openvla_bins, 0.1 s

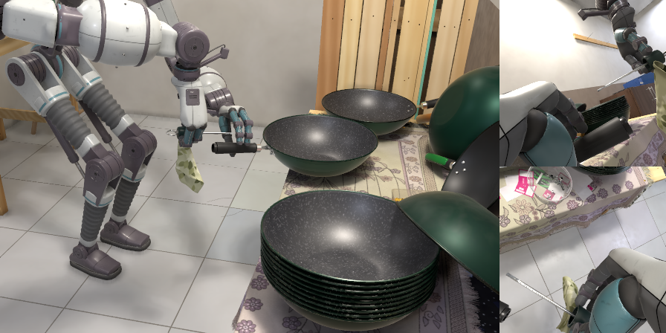R -165 -94 1416, -29 42 86, 20 90 -38, 25, tips 22 33 153, 30 79 155, 6 79 155. L -38 -65 1611, 16 91 -39, -41 42 81, 53, tips 21 -21 153, 30 -94 155, 6 -95 154. Base. Camera 1347, 2 -89 -46

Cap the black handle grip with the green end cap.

145 125 124 125 133 123 23 128 128 128 128 128 128 128 128 128 128 128 128 128 128 128 113 128 128 128 128 128 128 128 128 128 128 128 128
